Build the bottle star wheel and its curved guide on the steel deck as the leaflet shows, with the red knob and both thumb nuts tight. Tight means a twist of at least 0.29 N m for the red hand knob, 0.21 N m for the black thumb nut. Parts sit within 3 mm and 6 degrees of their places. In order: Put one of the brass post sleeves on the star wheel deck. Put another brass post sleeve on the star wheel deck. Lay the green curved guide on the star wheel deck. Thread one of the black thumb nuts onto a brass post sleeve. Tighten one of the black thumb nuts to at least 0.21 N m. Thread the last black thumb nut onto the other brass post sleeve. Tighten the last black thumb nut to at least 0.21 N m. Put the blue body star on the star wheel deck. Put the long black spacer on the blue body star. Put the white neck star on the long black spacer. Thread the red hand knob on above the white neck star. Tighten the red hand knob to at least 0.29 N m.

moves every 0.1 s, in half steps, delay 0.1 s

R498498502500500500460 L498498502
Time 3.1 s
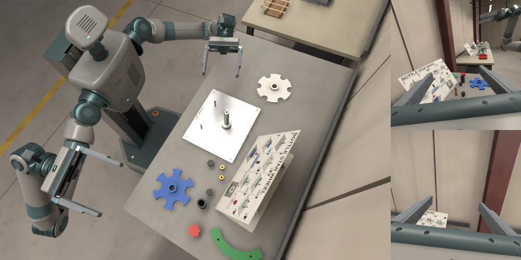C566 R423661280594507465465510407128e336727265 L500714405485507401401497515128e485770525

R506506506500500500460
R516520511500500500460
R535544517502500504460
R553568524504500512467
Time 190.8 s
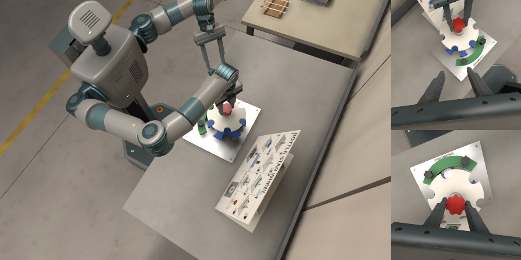C566 R505755386500600501594500534050e442688328 L496734433514592464406500465061e507710530

R498500500498644500500
R498498500498642500500
R496498500498642502500
R496498500500644502500e496470514
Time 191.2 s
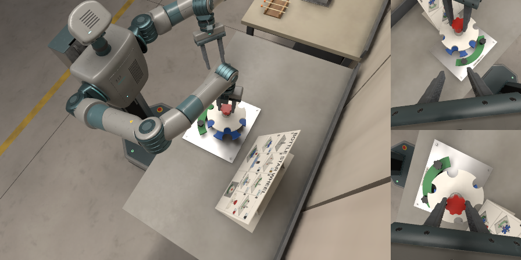C566 R505755386500600501590500455050e441683329 L496734433514592464406500465061e507710530

R496498500500644502500
R496498500500644502500
R496498500500644502500
R496498500500644502500
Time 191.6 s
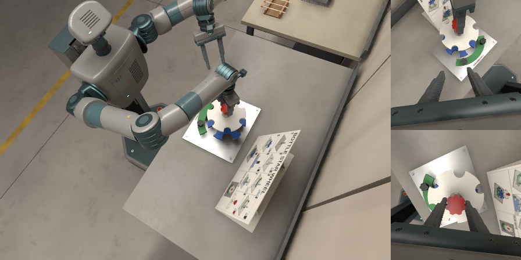C566 R505755385500600500518500402050e440678331 L496734433514592464406500465061e507710530

R496498500500642502500e497466524
R496498500500642502500
R496498500500638502500
R496498500500614502500
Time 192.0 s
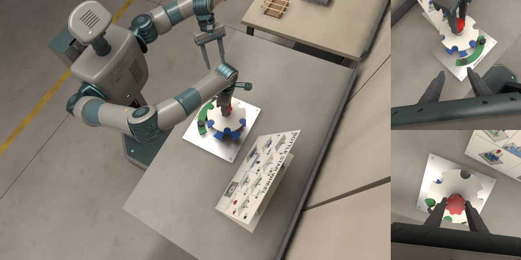C566 R505755385500600500450500413050e438671334 L496734433514592464406500465061e507710530

R496498500500584500500
R496498500500562500500
R496498500500552500500
R496498500500548500500
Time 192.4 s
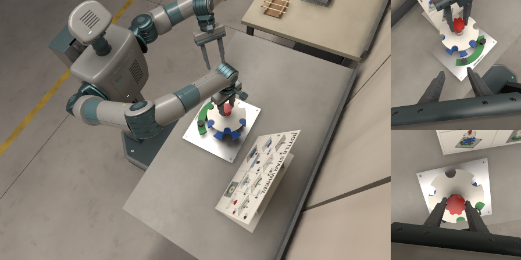C566 R505755385500600500419500442050e437668336 L496734433514592464406500465061e507710530

R496498500500552502500
R496498500500578502500
R496498500500606502500
R496498500500628502500e495464540
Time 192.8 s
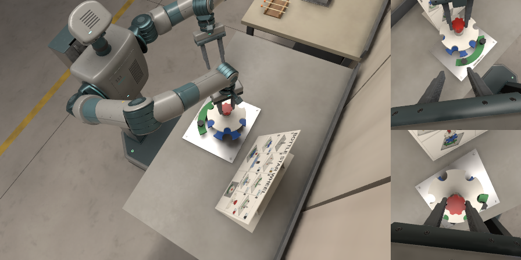C566 R505755385500600500402500479050e437665339 L496734433514592464406500465061e507710530

R496498500500638502500
R496498500500642502500
R496498500500638502500
R498498500500606502500
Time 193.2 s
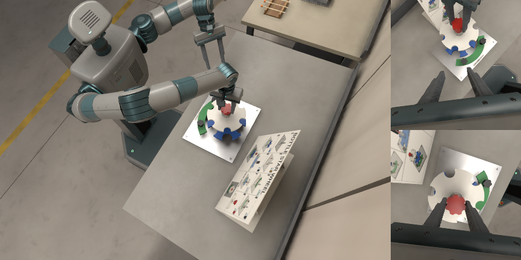C566 R505755385500600500422500562050e435657346 L496734433514592464406500465061e507710530

R498498500500568502513
R498498500500534502500
hold
hold
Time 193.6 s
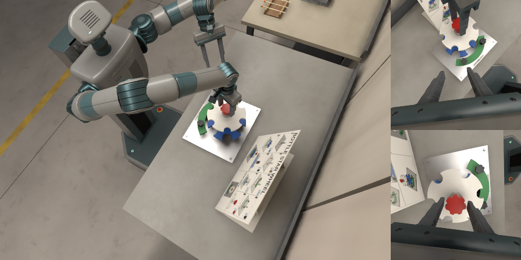C566 R505755386499600500437499577063e434655350 L496734433514592464406500465061e507710530

R496498498500494500500
R496498500500456500500
R496498500500410500500
R496498498500378498500
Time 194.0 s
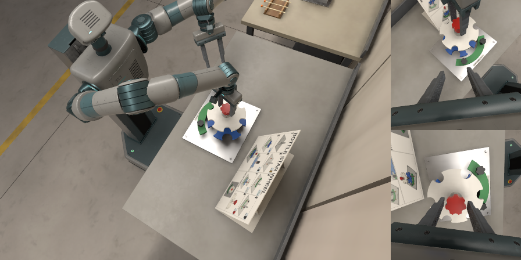C566 R505755386499600500422499563063e435657348 L496734433514592463406500465061e507710530

R498498498502362498500
R498498498502358500500
R498498500500358500500
R498498500500358498500
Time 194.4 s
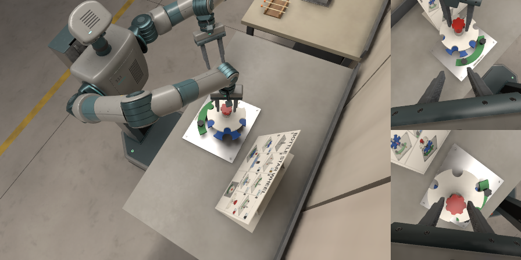C566 R505755386499600500401499489063e437664340 L496734433514592464406500465061e507710530

R498498500500358498500
R496498500502356500500
R496498498500356500500
R496500498500358500500e511542478
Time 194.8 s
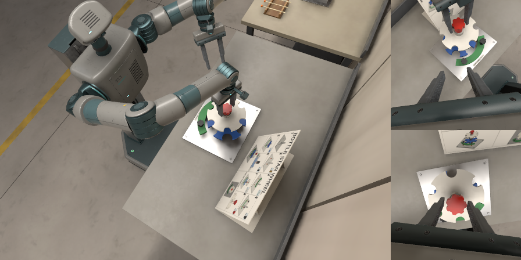C566 R505755386499600500449500414063e438671335 L496734433514592463406500465061e507710530

R496500500502358500500
R498498500502358500500
R498498500502356500500
R498498498502356498500
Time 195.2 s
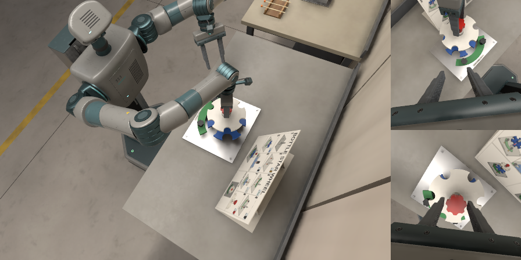C566 R505755386499600500517500401063e440678331 L496734433514592463406500465061e507710530

R496498500500356498500e508534488
R496498500500358498500
R496498500500358500500
R496500500500358500500
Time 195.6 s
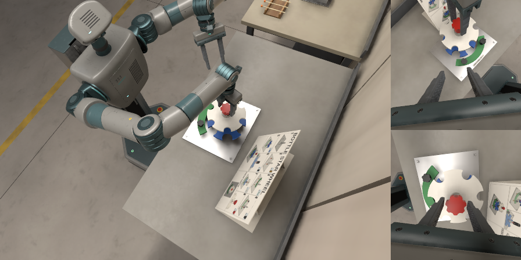C566 R505755386500600500583500445063e441683329 L496734433514592463406500465061e507710530

R498500498500356500500
R498498498500356500500e508532496
R496498500502356500500
R496498500502356500500
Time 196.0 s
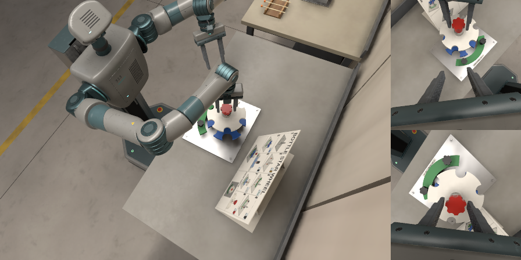C566 R505755386500600500597500523063e442688328 L496734433514592464406500465061e507710530

R496498500500358500500e506524498
R498498498500358498500
R498498498500362500500
R496500500500392500500
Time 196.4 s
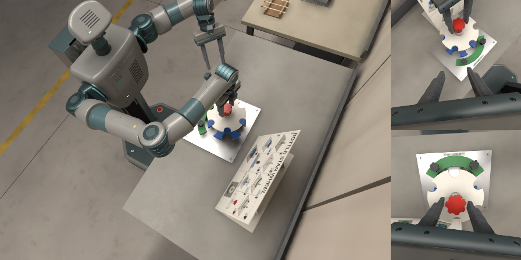C566 R505755385499600500542500591063e443692327 L496734433514592463406500465061e507710530

R498498500500430500476
R496498500500464500500
R496498500500484500500
hold
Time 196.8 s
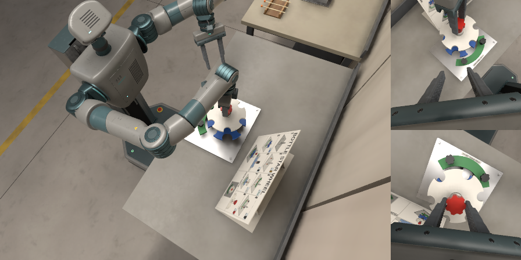C566 R505755385499600500521500598050e443693327 L496734433514592464406500465061e507710530

hold
hold
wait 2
R496498500500544500500
R496498500500590500500
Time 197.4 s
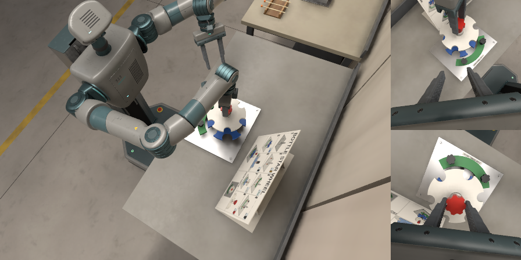C566 R505755385499600500531500595050e443693327 L496734433514592464406500465061e507710530

R496498500500626500500e498480506
R496498500500638500500
R496498500500642500500
R496498500500642500500
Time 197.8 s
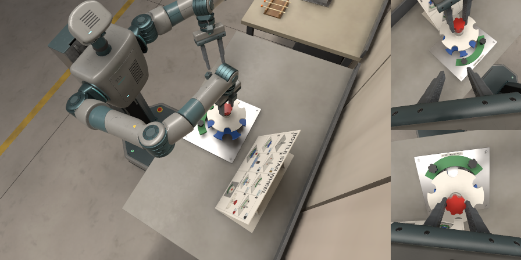C566 R505755385500600501584500555050e442690327 L496734433514592464406500465061e507710530

R496498500500642502500
R496498500500644502500e498472512
R496498500500644502500
R496498500500644502500
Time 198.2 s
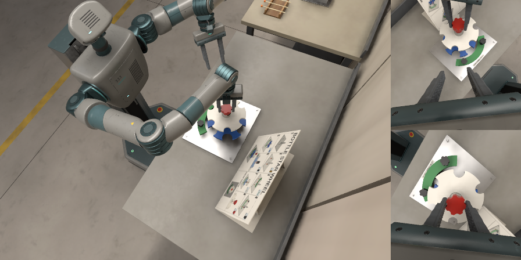C566 R505755385500600501594500467050e441685328 L496734433514592464406500465061e507710530

R498498500500644502500
R498498500500644502500
R498498500500644502500
R498498500500642502500e497468520
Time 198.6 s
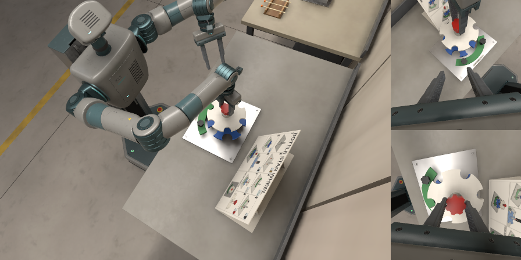C566 R505755385500600500549500413050e440680330 L496734433514592464406500465061e507710530

R498498500500642502500
R498498500500644502500
R498498500500644502500
R498498500500638500500
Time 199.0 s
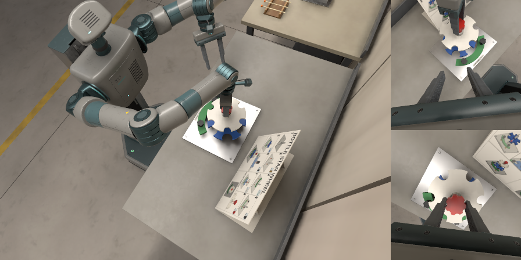C566 R505755385500600500471500404050e439674333 L496734433514592464406500465061e507710530

R498498500500614500500
R498498500500584500500
R498498500500562500500
R498498500500552500500
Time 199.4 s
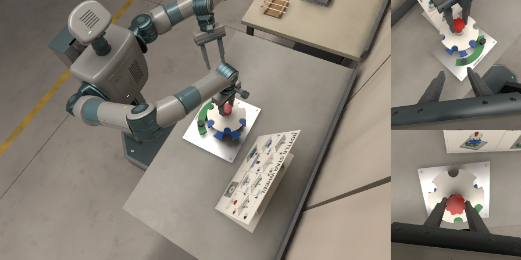C566 R505755385500600500424500434050e438670335 L496734433514592464406500465061e507710530

R498498500500548500500e500486514
R498498500500552500500
R498498500500578500500
R498498500500606500500
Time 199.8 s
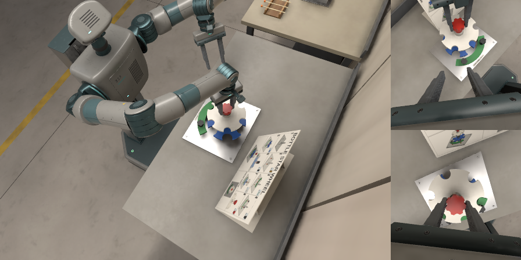C566 R505755385500600500408500462050e437667337 L496734433514592464406500465061e507710530

R498498500500628500500
R498498500500638500500
R496498500500642500500
R496498500500638500500
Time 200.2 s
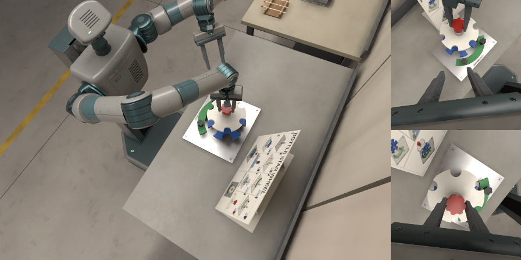C566 R505755385500600500410500544050e436660343 L496734433514592464406500465061e507710530

R496498500500606502500
R496498500500568502513
R496498500500534502500
hold
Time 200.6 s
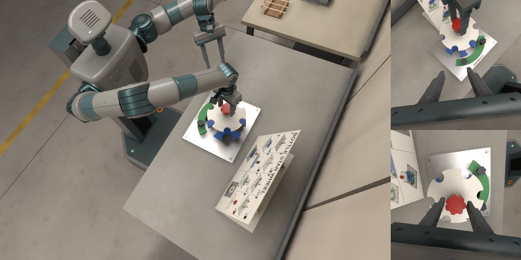C566 R505755386500600500434499575063e435656347 L496734433514592464406500465061e507710530

hold
R498498498500494500500
R498498498500454500500
R498498500500412498500
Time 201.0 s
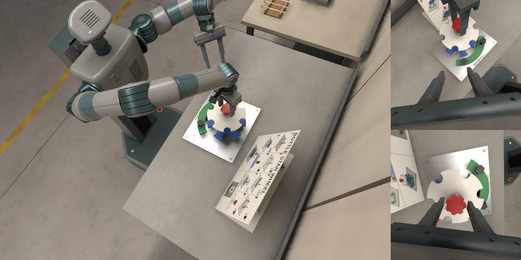C566 R505755386499600500430499572063e435657347 L496734433514592464406500465061e507710530

R496498500500378498500
R496498498500364500500
R496498498500360500500
R498498498500358500500e513546468
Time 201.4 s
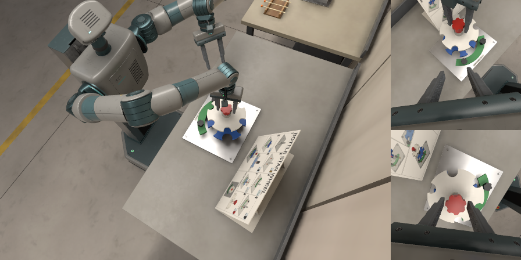C566 R505755386499600500400499507063e437663340 L496734433514592463406500465061e507710530

R498498498502358500500
R498498500502358500500
R498498500502358498500
R498498498502358498500
